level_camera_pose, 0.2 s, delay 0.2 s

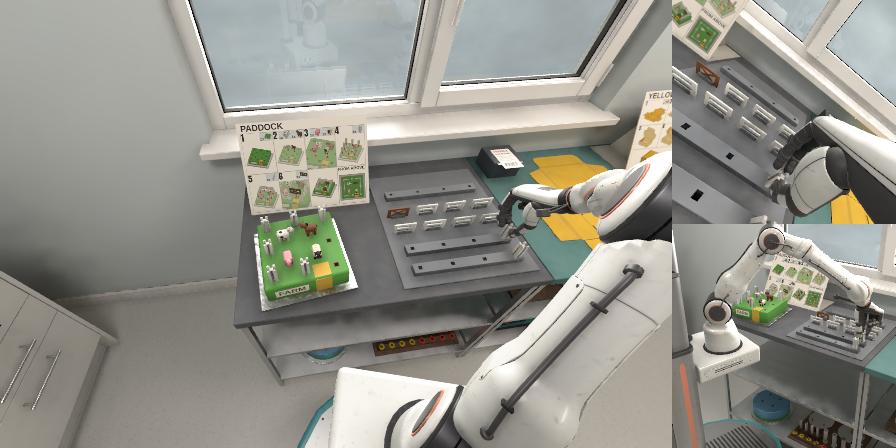R 530 668 560, 0 100 0, -16 0 99, 22, tips 22 44 177, 34 86 178, 8 89 178, -14 57 94, -30 55 85. Base. Camera 744, 0 76 65, 100 0 0
R632667390500600500484500599022t500500500i500500500m500500500r500500500l500500500 B500500500

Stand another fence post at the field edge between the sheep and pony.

R633665390500600500484500599015t499500500i499498500m500493501l500500499
